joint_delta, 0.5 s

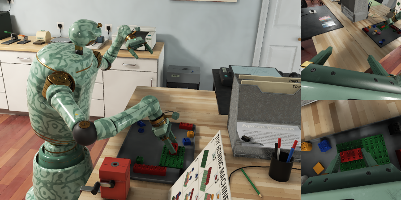R joints 84 51 -65 104 -155 96 23, 645 -278 37, 51 -2 -86, -5 -100 0, 62. L joints 7 64 63 130 -106 108 -45, 415 379 263, 67 -48 -56, -64 -76 -11, 110. Torso joints 166. Base. Camera 677 -1387 720, -11 91 -39, 99 13 2

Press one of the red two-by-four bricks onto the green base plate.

R484494498484503485500490 L501503496499501497503500 B500500500
